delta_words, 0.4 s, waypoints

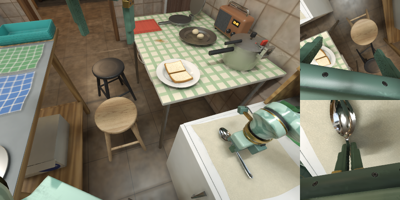R 315 513 173, -1 100 -1, 96 1 29, 6. L -101 153 315, 0 100 0, -95 0 32, 110. Base. Head 19 52. Camera 545, 0 79 62, 100 0 0

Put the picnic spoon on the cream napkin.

R down 11 tipaway 0 close 1 L right 0 B500500500
